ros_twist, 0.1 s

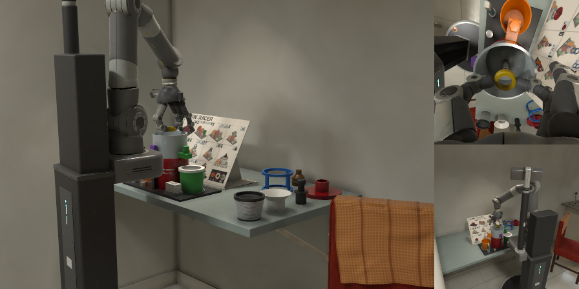R 353 217 979, -1 0 -100, 96 30 -1, 38, tips 0 -34 159, 30 95 176, 0 27 160, -30 96 176. Base. Camera -757 -1759 1317, 55 82 -17, 83 -56 -1

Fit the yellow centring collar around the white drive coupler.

twist: {linear: {x: 0.000, y: 0.001, z: -0.036}, angular: {x: -0.02, y: 0.02, z: 0.01}}
gripper: {position: 0.023}
thumb: {thumb_x: 0.000, thumb_y: -0.015, thumb_z: 0.005}
index: {index_x: 0.000, index_y: 0.000, index_z: 0.000}
middle: {middle_x: 0.000, middle_y: 0.021, middle_z: 0.007}
ring: {ring_x: 0.000, ring_y: 0.000, ring_z: 0.000}
cmd_vel: {linear: {x: 0.000, y: 0.000}, angular: {z: 0.00}}
